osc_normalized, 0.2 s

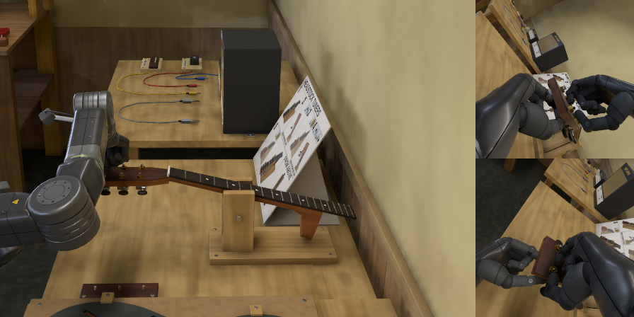R 457 13 194, 0 -1 -100, 35 94 -1, 6, tips 17 32 106, 18 63 108, 6 43 74, -10 40 66, -21 39 59. L 445 16 173, 94 -22 27, -24 -97 1, 5, tips 14 -32 124, 16 -60 126, 7 -45 63, -10 -43 56, -22 -42 51. Base. Camera 295 -1468 865, 28 88 -39, 96 -30 2

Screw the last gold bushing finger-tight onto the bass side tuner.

[0.002, 0.004, -0.006, 0.008, 0.001, 0.632, 0.87, 0.000, 0.000, 0.000, 0.000, 0.000, 0.000, 0.000, 0.000, 0.000, 0.000, 0.000, 0.000, 0.000, 0.000, 0.000, 0.003, 0.000, -0.002, 0.000, 0.000, 0.000, 1.00, 0.000, 0.000, 0.000, 0.000, 0.000, 0.000, 0.000, 0.000, 0.000, 0.000, 0.000, 0.000, 0.000, 0.000, 0.000, 0.000, 0.000, 0.000]
